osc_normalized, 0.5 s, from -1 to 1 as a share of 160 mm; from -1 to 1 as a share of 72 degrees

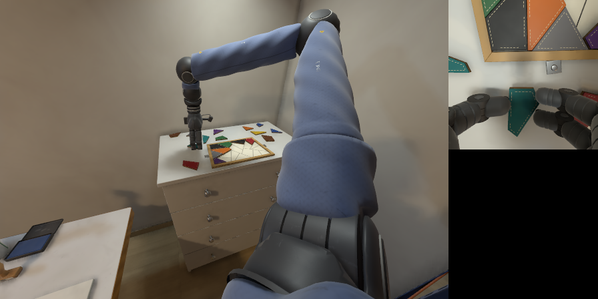R 640 -510 41, 0 1 -100, -72 69 1, 29, tips 0 -27 159, 15 24 160, -15 24 160. Base. Head -51 32. Camera 111 -77 434, 53 -66 -53, -78 -63 0

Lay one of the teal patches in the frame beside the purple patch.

[-0.610, -0.139, -0.009, -0.002, -0.001, -0.110, 0.82, 0.000, 0.007, 0.000, 0.000, -0.008, -0.003, 0.000, 0.000, 0.000, 0.001, 0.000, 0.001, 0.000, 0.000]
